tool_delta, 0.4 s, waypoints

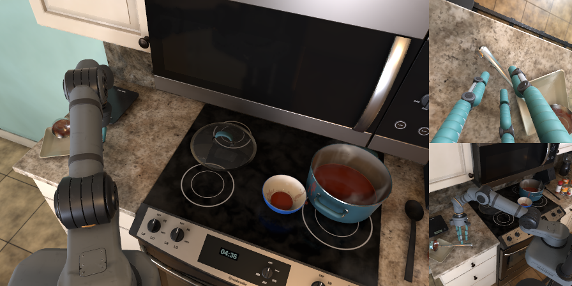R -415 914 792, -26 94 -21, -74 -33 -58, 46. Base. Camera 971, 2 73 68, 100 -3 0

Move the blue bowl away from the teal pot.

R572467444524506495500
